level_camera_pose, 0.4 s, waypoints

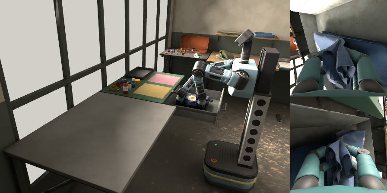R 345 844 1867, 8 63 77, 48 -70 53, 3, tips 19 -10 128, 19 9 129, -19 11 130, -19 -8 129. L 533 845 1789, 28 67 69, -25 74 -62, 2, tips 18 8 128, 19 -10 130, -19 -11 130, -19 8 129. Base. Camera 1512, 1 40 91, 100 -3 0
R586711717508563577548430553003t500500500i500500500m500500500r500500500 L633711697528567569475574438002t500500500i500500500m500500500r500500500 B500500500

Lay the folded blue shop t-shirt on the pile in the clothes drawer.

R587711716508563577547429552000t500501500i500496498m500493497r500504498 L634711697528567569475574438000t500500501i500506497m500507497r500497499
